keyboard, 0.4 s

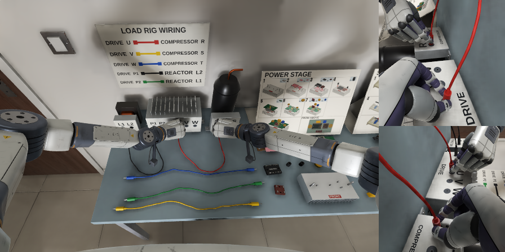R 128 650 499, -11 65 75, -99 -9 -6, 0, tips 15 36 124, 17 57 125, 7 45 63, -10 43 56, -22 41 51. L -53 652 495, 3 65 76, -100 8 -4, 0, tips 15 -37 124, 16 -57 125, 7 -45 63, -10 -43 56, -22 -42 51. Base. Head 0 52. Camera 708, 0 79 62, 100 0 0

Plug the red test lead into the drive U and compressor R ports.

R> d1 w4 L> a2 w5
